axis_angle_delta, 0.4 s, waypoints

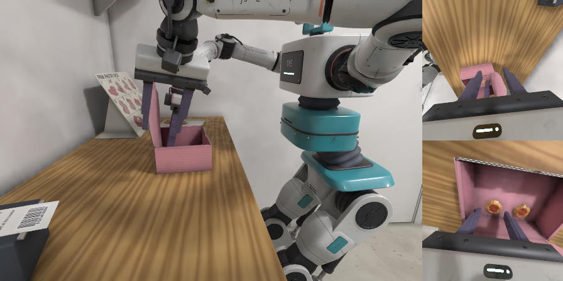R 548 31 43, 24 3 -97, -12 99 0, 67. L 522 293 166, 27 -43 -86, 96 23 18, 62. Base. Camera 422 812 290, -2 -95 -30, -100 2 -1

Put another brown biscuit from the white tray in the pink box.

right position: -0.3 -4.6 7.1; rotation: 0.02 -0.06 -1.00 1.5
left position: 0.0 0.0 0.0
